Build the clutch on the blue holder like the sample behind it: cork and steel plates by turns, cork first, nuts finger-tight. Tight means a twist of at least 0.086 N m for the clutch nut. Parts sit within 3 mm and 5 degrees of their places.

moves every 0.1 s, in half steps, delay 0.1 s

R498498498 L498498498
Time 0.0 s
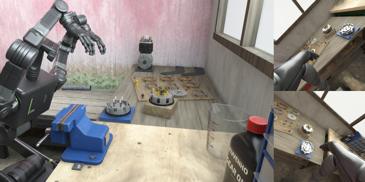C521 R433555535500600500595500469096t515488623i521606624m504606625r487607622l472604602e385549480 L430573627500600500405500531096t515512623i521394624m504394625r487393622l472396602e363577672

B503503498
B511512492
B522524485
B532533479
B537538476
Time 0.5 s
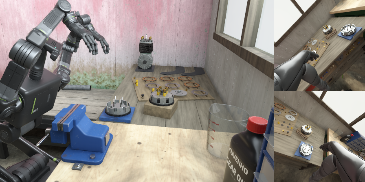C521 R442555536500600500594500466096t515488623i521606624m504606625r487607622l472604602e393549484 L443572629500600500406500534096t515512623i521394624m504394625r487393622l472396602e379577677

R504500500 B537539475
B533535477
B526527482
B516517489
hold
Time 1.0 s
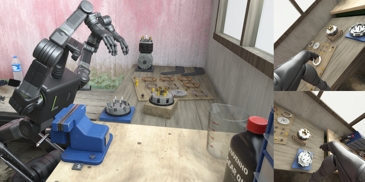C521 R462555539500600500591500459096t515488623i521606624m504606625r487607622l472604602e407549489 L470573631499600500409500541096t515512623i521394624m504394625r487393622l472396602e408576683

B500500499
L492494498 B500500499
B501501499
B503503499
B504504498
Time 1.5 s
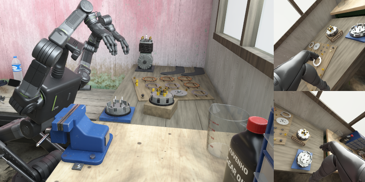C521 R461555538500600500591500458096t515488623i521606624m504606625r487607622l472604602e407549489 L469573630500600500409500542096t515512623i521394624m504394625r487393622l472396602e408576683

B504504497
B504504497
B504505497
B505506497
B506506496
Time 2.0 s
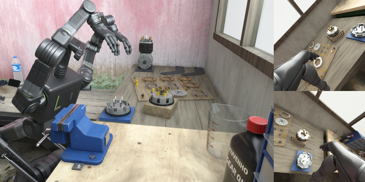C521 R465555538500600500590500457096t515488623i521606624m504606625r487607622l472604602e410549490 L474573631500600500410500543096t515512623i521394624m504394625r487393622l472396602e414577684

B506506496
B506507496
B506507496
B507507495
B507507495
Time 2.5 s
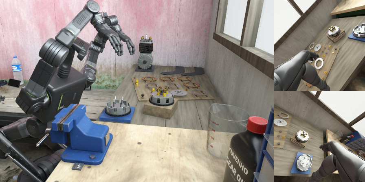C521 R469555539500600500590500456096t515488623i521606624m504606625r487607622l472604602e414549491 L480573631500600500410500544096t515512623i521394624m504394625r487393622l472396602e420577685

L498498498 B507508495
B507508495
B507508495
B507508495
B508508495
